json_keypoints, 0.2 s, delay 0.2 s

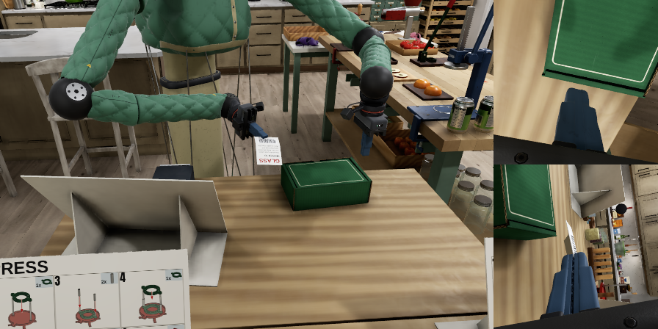R 577 -129 950, 98 -2 -20, 20 0 98, 0. L 826 60 939, -1 0 -100, -89 46 1, 0. Base. Camera 1410 -792 1449, -71 51 -49, 59 81 -2
{"right": {"points": [459.7, -126.0, 974.5, 575.1, -128.6, 940.0, 579.2, -128.6, 959.9]}, "left": {"points": [826.4, 59.3, 1059.4, 816.9, 64.3, 939.4, 834.7, 55.2, 939.3]}, "base": [0.0, 0.0, 0.000]}

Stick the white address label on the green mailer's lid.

{"right": {"points": [539.7, -53.8, 968.5, 652.8, -50.0, 927.2, 658.1, -49.8, 946.7]}, "left": {"points": [826.3, 59.3, 1059.3, 816.7, 64.4, 939.4, 834.5, 55.2, 939.2]}}
